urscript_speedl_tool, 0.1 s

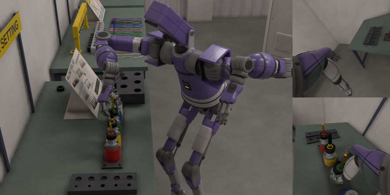R -187 1061 1689, 36 93 -13, -70 18 -70, 48, tips 14 14 125, 24 76 126, 6 77 125, -11 43 56. L 323 895 1391, 0 100 0, 55 0 83, 96, tips 15 12 123, 21 -106 124, 4 -106 125, -13 -107 122. Base. Camera 1217, -1 50 86, 100 1 0

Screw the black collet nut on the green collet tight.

speedl(in_tool([0.002, -0.005, -0.003, 0.56, -0.29, -1.48]), a=5) # right
rq_move(119) # right
set_thumb([0.000, 0.000, 0.000]) # right
set_index([-0.001, 0.014, -0.001]) # right
set_middle([0.000, 0.000, 0.000]) # right
set_ring([0.000, 0.000, 0.000]) # right
speedl(in_tool([0.000, 0.000, 0.000, 0.00, 0.00, 0.00]), a=5) # left
rq_move(0) # left
set_thumb([0.000, 0.000, 0.000]) # left
set_index([0.000, 0.000, 0.000]) # left
set_middle([0.000, 0.000, 0.000]) # left
set_ring([0.000, 0.000, 0.000]) # left
set_base([0.000, 0.000, 0.00])
